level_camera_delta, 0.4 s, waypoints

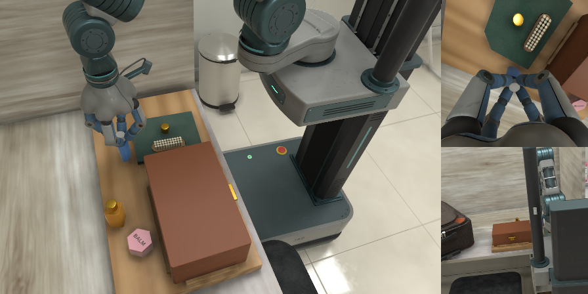R -197 581 497, 1 100 1, 1 1 -100, 16, tips 0 -18 157, 17 0 157, 0 17 157, -17 0 157. Base. Camera 698, 4 78 63, 100 -5 0

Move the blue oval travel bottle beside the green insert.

R500509500500501500486t500507497i489500495m500490495r511500495 B500500500
